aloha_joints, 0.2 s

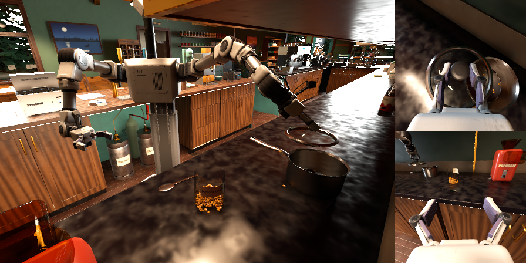R joints 109 0 89 118 -78 18, 689 -62 128, 51 86 -4, 86 -51 0, 96. L joints 120 35 56 -80 -51 -81, 642 743 182, 9 76 -64, 99 -12 0, 39. Torso joints 735. Camera 1312 348 434, -92 -5 -39, -5 100 -2
[2.092, 0.604, 0.981, -1.395, -0.885, -1.420, 0.41, 1.905, 0.008, 1.545, 2.053, -1.359, 0.315, 1.00, 0.735]

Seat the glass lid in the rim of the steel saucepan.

[2.055, 0.584, 0.915, -1.346, -0.744, -1.580, 0.30, 1.905, 0.009, 1.545, 2.052, -1.360, 0.314, 1.00, 0.735]
